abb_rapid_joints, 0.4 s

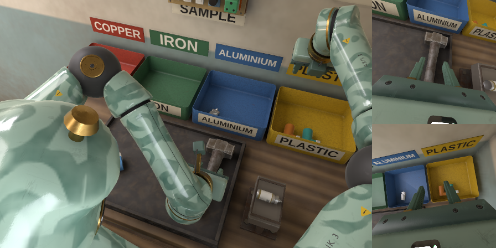R joints 120 25 -101 54 -108 82 -3, 736 -218 253, 50 7 -86, 16 -99 1, 48. L joints 123 -16 -117 109 -149 101 104, 448 -79 83, 75 6 -66, 8 -100 0, 44. Torso joints 262. Base. Camera 86 -189 711, 58 29 -76, 45 -89 0
T_ROB_R: MoveAbsJ [120.4,24.6,-101.3,53.9,-108.4,82.2,-3.2], vmax, fine, tool0;
T_ROB_R: g_MoveTo 48.3;
T_ROB_L: MoveAbsJ [123.0,-15.5,-116.9,108.9,-149.4,101.3,104.4], vmax, fine, tool0;
T_ROB_L: g_MoveTo 43.8;
Set_torso [262.4];
Set_base [0.0,0.0,0.0];

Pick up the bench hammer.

T_ROB_R: MoveAbsJ [120.4,24.5,-101.3,53.8,-108.4,82.2,-3.3], vmax, fine, tool0;
T_ROB_L: MoveAbsJ [121.8,-15.5,-118.2,108.1,-150.3,100.4,104.8], vmax, fine, tool0;
Set_base [0.1,0.0,0.0];
